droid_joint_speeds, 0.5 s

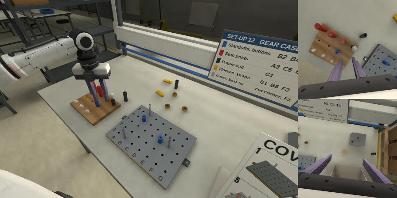R joints 124 64 -91 110 -81 105 -117, 438 -334 310, 28 -9 -95, -31 -95 0, 128. L joints 77 63 -70 89 84 -98 47, 483 399 99, 0 -1 -100, 37 -93 1, 37. Torso joints 375. Base. Camera 148 31 500, 69 27 -67, 37 -93 0

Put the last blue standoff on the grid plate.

[0.01, 0.00, 0.00, -0.01, 0.01, 0.01, 0.00, 0.00, -0.04, 0.03, -0.09, -0.30, -0.02, 0.16, -0.33, 0.71, -0.004, 0.000, 0.000, 0.000]
